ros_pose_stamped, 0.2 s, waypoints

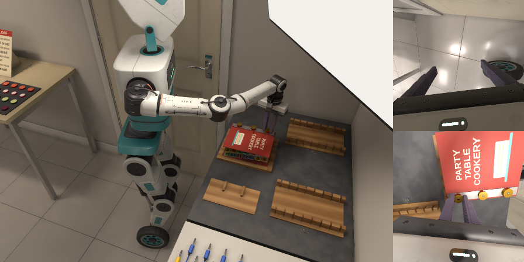R 598 -33 919, 0 0 -100, -86 51 0, 23. L -180 325 393, -34 0 -94, 94 3 -34, 128. Base. Camera 359 -1116 1860, -7 74 -67, 100 8 -2
right_pose: {position: {x: 0.5981, y: -0.0330, z: 0.9193}, orientation: {x: 0.497, y: -0.868, z: -0.001, w: 0.001}}
right_gripper: {position: 0.0232}
left_pose: {position: {x: -0.1803, y: 0.3249, z: 0.3935}, orientation: {x: -0.688, y: -0.705, z: 0.119, w: 0.125}}
left_gripper: {position: 0.1280}
base: {forward: 0.0000, left: 0.0000, turn_left: 0.000}

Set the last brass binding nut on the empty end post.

right_pose: {position: {x: 0.5991, y: -0.0334, z: 0.9185}, orientation: {x: 0.439, y: -0.899, z: -0.001, w: 0.001}}
right_gripper: {position: 0.0312}
left_pose: {position: {x: -0.1811, y: 0.3249, z: 0.3939}, orientation: {x: -0.684, y: -0.708, z: 0.122, w: 0.126}}
base: {forward: 0.0004, left: 0.0001, turn_left: 0.000}
